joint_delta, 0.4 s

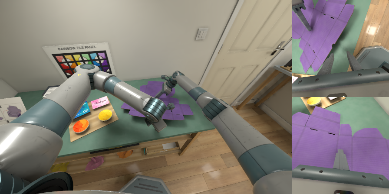R joints 64 8 -61 45 90 -77 -62, 732 27 20, -13 57 -81, 99 1 -16, 0. L joints 82 16 -100 131 59 -94 69, 451 15 98, 31 0 -95, -70 -68 -23, 54. Torso joints 726. Base. Head 9 46. Camera 135 12 653, 69 10 -72, 15 -99 0

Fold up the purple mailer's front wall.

R498497497493499498498501 L425471473505363428728509 B500500500 E499500
